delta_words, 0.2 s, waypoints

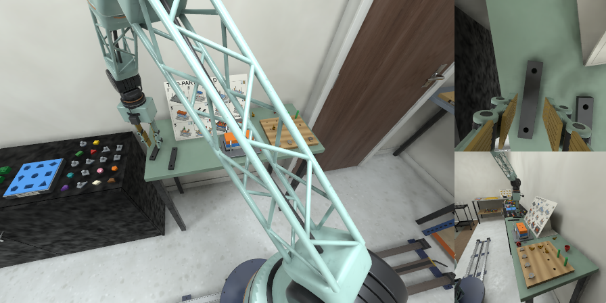R -369 667 622, 0 100 0, 100 0 -8, 42. Camera 726, 0 76 65, 100 0 0

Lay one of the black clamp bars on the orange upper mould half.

R down 23 tipaway 0
